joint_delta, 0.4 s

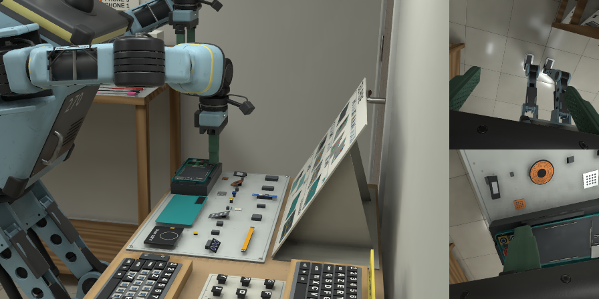R joints 127 25 -105 105 -84 77 79, 467 -76 907, 0 0 -100, -1 -100 0, 0. L joints 140 57 -77 131 122 -105 80, 329 231 1105, 0 0 -100, 0 -100 0, 110. Torso joints 401. Base. Camera 756 -1616 1405, -16 94 -29, 98 17 1

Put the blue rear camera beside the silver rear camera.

R508585484453507510367517 L503500502499502498501500 T499 B500500500
